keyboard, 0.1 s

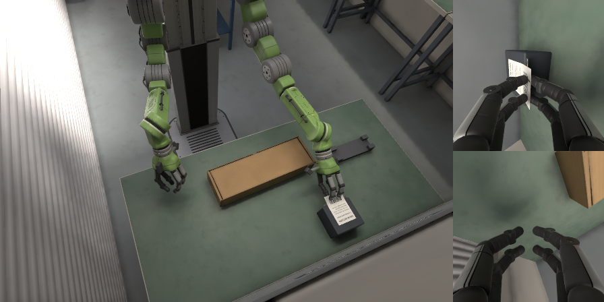R -152 946 369, 15 88 -44, 94 -27 -21, 14, tips 19 -15 147, 18 15 147, -18 15 147, -18 -15 147. L 456 991 361, 30 57 -77, -21 82 53, 0, tips 18 7 147, 18 -8 147, -18 -8 147, -18 8 147. Base. Camera 1936, 4 88 48, 100 -4 0

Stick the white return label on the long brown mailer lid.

L> r11 s1 k1 thumb 0 -2 -2 index 0 5 -3 middle 0 5 -3 ring 0 -5 -3
